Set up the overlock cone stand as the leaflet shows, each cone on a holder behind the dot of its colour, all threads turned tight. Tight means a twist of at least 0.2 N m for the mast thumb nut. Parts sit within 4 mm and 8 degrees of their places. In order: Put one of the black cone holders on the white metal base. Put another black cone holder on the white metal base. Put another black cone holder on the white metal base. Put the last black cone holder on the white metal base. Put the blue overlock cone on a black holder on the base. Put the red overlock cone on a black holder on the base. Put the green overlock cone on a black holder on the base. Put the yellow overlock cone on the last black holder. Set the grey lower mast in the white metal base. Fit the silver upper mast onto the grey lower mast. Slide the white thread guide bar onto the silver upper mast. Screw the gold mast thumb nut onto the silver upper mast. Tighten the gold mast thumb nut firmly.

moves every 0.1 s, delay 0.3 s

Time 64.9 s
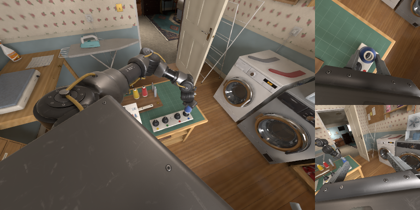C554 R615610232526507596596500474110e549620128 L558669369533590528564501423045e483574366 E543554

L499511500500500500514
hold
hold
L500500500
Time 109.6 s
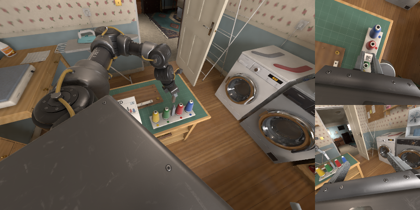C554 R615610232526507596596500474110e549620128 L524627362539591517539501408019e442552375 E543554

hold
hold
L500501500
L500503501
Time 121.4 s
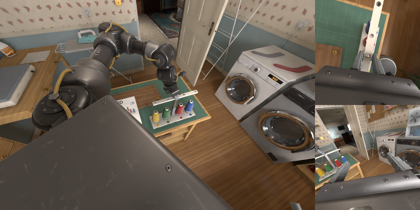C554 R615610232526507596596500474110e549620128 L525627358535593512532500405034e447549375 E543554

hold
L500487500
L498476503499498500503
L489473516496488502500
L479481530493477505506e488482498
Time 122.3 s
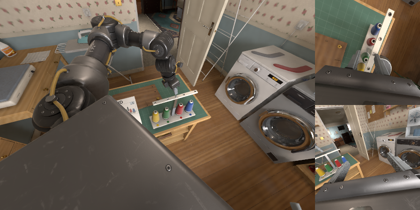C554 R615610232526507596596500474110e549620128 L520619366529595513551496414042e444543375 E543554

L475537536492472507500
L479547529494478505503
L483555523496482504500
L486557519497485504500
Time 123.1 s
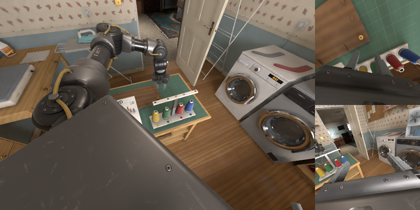C554 R616609232526507596596500474110e549619128 L502644392505600505595497468045e444550375 E543554

L492542511498491502500
L494529508499494501500
L498514504500497500500
L500505501
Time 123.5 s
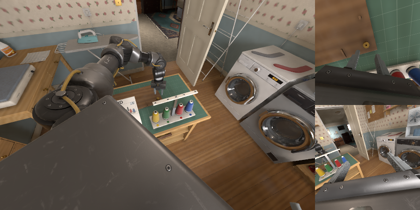C554 R615610232526507596596500474110e549620128 L497668399500600500599500487045e452565374 E543554

hold
L500500500
hold
L500504500
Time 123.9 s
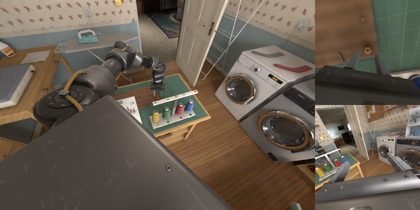C554 R615610232526507596596500474110e549620128 L496672400500600500599500490045e454567373 E543554

L500512499
L501520498
L501523499
L501521499
L500516500
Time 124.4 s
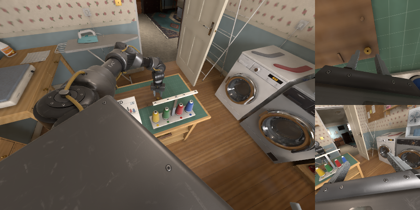C554 R615610232526507596596500474110e549620128 L496673400500600500599500489045e454569373 E543554

L499510500
L499505500
hold
hold
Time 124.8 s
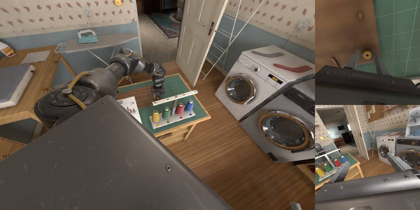C554 R615610232526507596596500474110e549620128 L497681400500600500599500489045e457574371 E543554

L501500500500500500468
hold
hold
hold
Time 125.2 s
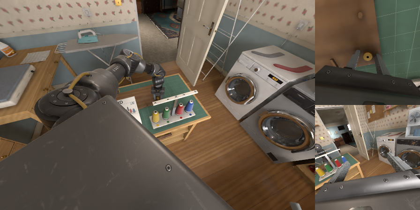C554 R615610232526507596596500474110e549620128 L497683400500600500599500489045e457575371 E543554

hold
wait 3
L500488499500499500500
L501475498500497500500
L503458496500493500500
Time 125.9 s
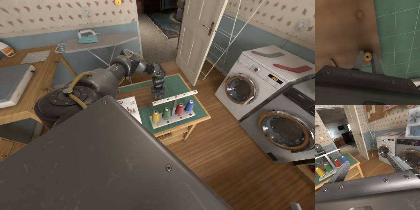C554 R615610232526507596596500474110e549620128 L497683400500600500599500489023e458575371 E543554

L506449492500488500500
L509444488500483500500e486468506
L511443485500479500500
L512444484499476501500
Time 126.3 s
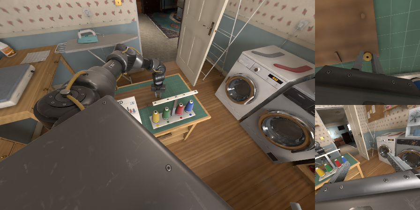C554 R615610232526507596596500474110e549620128 L498669398500600500600500498023e452567373 E543554

L513443484499475501500e499469502
Re498498501 L513443484499476500500e503460502
L513443483499476500500e505454500
L514446480499473500500e508452498
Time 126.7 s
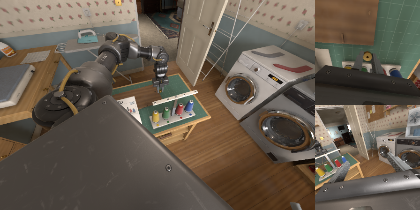C554 R615610232526507596596500474110e549620128 L501650393500600501597500524023e449558375 E543554

L516448479499469500500e512451495
L517456477500466501500e513455494
L518466476500464501500e517463493
L519478475499463500500e517477495
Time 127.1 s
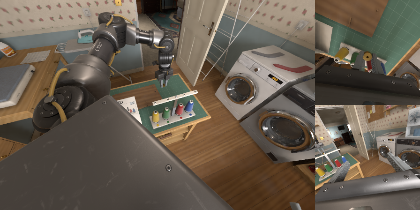C554 R615610232526507596596500474110e549620128 L508626385501600500580499560023e451537374 E543554

L519488476499463500500e518483495
L518494476499463500500e519490496
L518498476500463500500
L519499475500464500500
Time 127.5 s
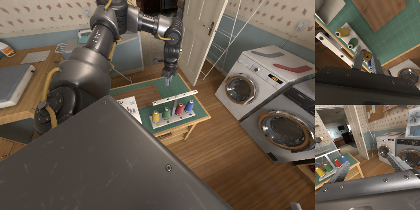C554 R615610232526507596596500474110e549620128 L514616377500600501547499588023e455528373 E543554

L519501475500463500500e521495496
L517504476500465500500e521494495
L516506478500467499500e519499496
L513507482500474499500
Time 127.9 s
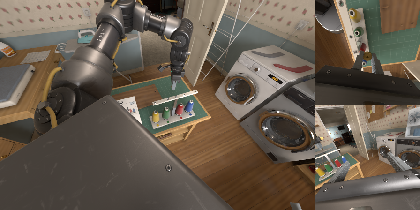C554 R615610232526507596596500474110e549620128 L521615368500600500500500600023e463525371 E543554

L509506488499482500500
L504504495499491500500
hold
hold
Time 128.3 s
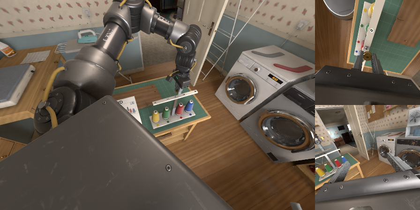C554 R615610232526507596596500474110e549620128 L527618359500600500458500591023e471525370 E543554

hold
hold
L499501499
L497503499501499500500
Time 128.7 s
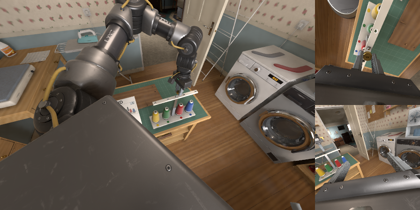C554 R615610232526507596596500474110e549620128 L527618359500600500456500590023e472526370 E543554

L495504499
L495504499
L495504498
L496504499
L497505499
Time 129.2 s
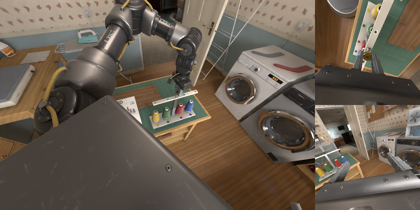C554 R615610232526507596596500474110e549620128 L526619358500600501455499589023e471527370 E543554

L499505500
L499506500
L500506500
L500506500
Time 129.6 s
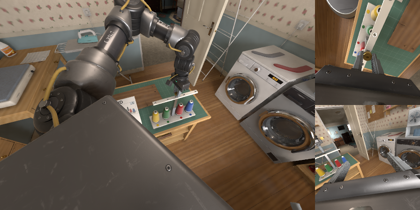C554 R615610232526507596596500474110e549620128 L525621358500600501455499589023e470528371 E543554

L500506500
hold
hold
hold
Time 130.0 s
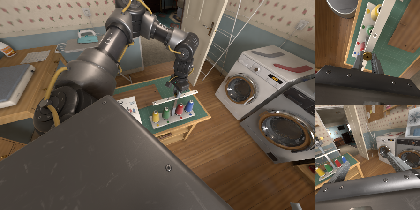C554 R615610232526507596596500474110e549620128 L525624358500600501455499589023e471529371 E543554

hold
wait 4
L500500500500523500500
L500500500500546500500
L500500500500560500500e502493498
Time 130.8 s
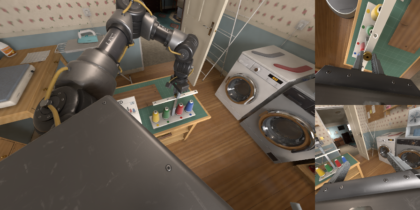C554 R615610232526507596596500474110e549620128 L525624358500600501455500589023e471530371 E543554

L500500500500561500500
L500500500501561500500
L500500500501561500500e503492497
L500500500501561500500
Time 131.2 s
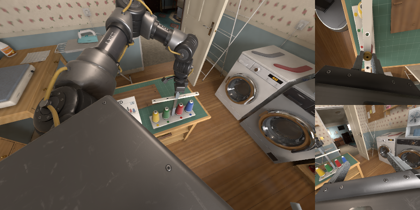C554 R615610232526507596596500474110e549620128 L525624358500600500513500599023e471529371 E543554

L500500501501561500500
L500500501501561500500e504492497
L500500501501561500500
L500500500501560500500e502499499
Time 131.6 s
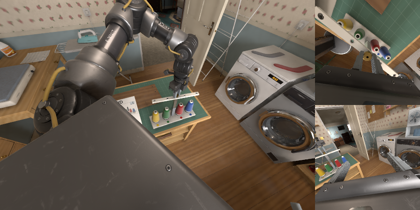C554 R615610232526507596596500474110e549620128 L525624358500600500582500558023e472526370 E543554

L500500500501561500500
L500500500501561500500
L500500501501562500500
L500500500501561501500e500503501
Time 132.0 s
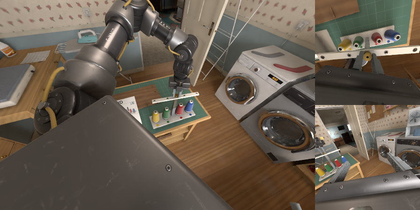C554 R615610232526507596596500474110e549620128 L525624358500600501598500480023e473524369 E543554

L500500500501561501500
L500500501500561501500
L499500501500561501500
L499500501501561500500e498502501
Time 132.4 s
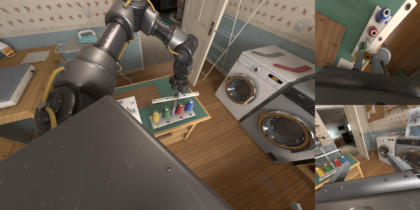C554 R615610232526507596596500474110e549620128 L525624358500600501551501414023e473524369 E543554

L500500500501561500500
L500500500501561501500
L500500500501562501500e503499499
L500500501501561500500
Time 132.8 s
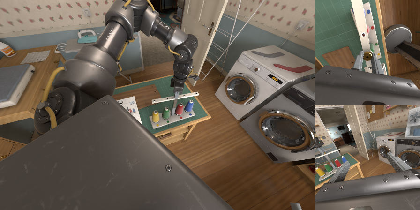C554 R615610232526507596596500474110e549620128 L524625358501600500462501408023e472524369 E543554

L500500501500560500500
L500500501500561501500
L500500500501558501500
L500500500501542500500
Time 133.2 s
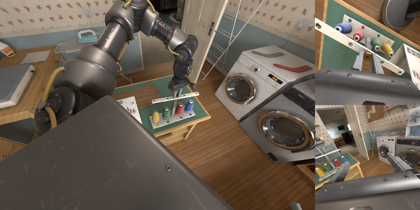C554 R615610232526507596596500474110e549620128 L524625358500600501410501457023e472524369 E543554

L500500500500523500510
L500500500500508500500
hold
hold
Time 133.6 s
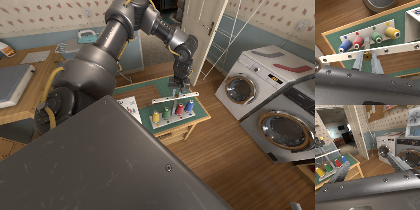C554 R615610232526507596596500474110e549620128 L524625358500600500403500524023e473522368 E543554

hold
hold
L500500500500477500500
L500500500500454500500
L499500501500441500500
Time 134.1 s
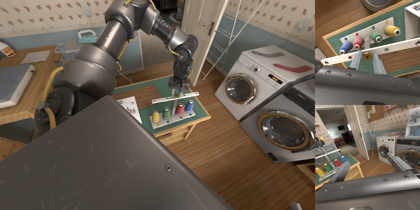C554 R615610232526507596596500474110e549620128 L525625358500600501403500526033e473522368 E543554

L500500501500440500500
L500500500500440499500e497506502
L500500500500439499500
L500499500500439499500
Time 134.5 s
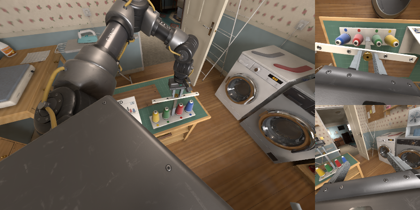C554 R615610232526507596596500474110e549620128 L525625358500600501403500477033e473524369 E543554

L499500500500438500500
L500500500500438500500
L500500500500438500500e498504502
L500500500500439499500
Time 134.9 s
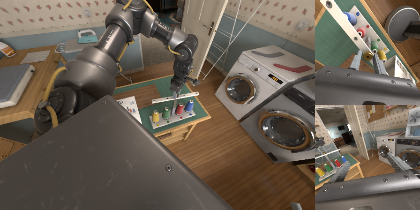C554 R615610232526507596596500474110e549620128 L525624358500600501450501413033e471527370 E543554

L500500499500440499500
L500500499500439500500
L500500500500439500500e500505501
L500501500500440500500
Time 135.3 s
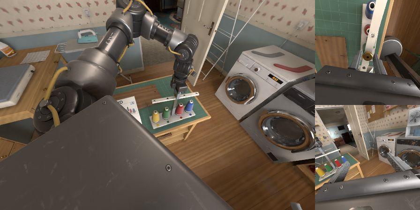C554 R615610232526507596596500474110e549620128 L525625358500600501531501405033e471530371 E543554

L500500500500439500500e499497500
L500500500500439500500e499496500
L500499500500438499500
L500500500500439499500
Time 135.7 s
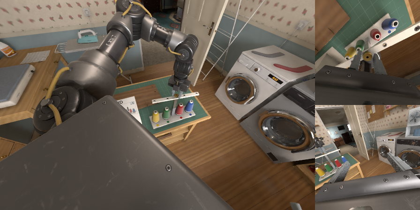C554 R615610232526507596596500474110e549620128 L525625358500600501594500467033e470532372 E543554

L499500500500439500500e500499500
L500500500499439500500e503493498
L500500500499439500500
L500500500500439500500
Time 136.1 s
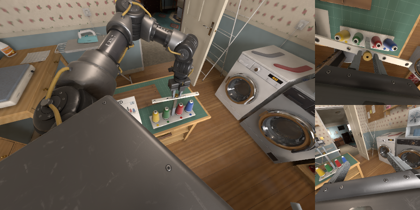C554 R615610232526507596596500474110e549620128 L525624358501600501593499538033e470533372 E543554

L500500500500439500500e499503501
L500500500500439500500e501494499
L500500500500439499500
L500499500500439500500e500501500
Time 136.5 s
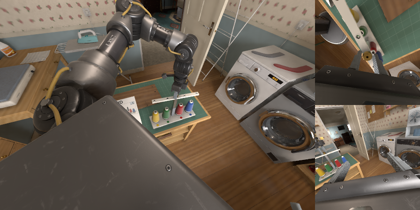C554 R615610232526507596596500474110e549620128 L524625358500600500535500593033e470533372 E543554

L500500499500443500500
L500500500500459500500
L500500500500479500500
L499500500500492500500
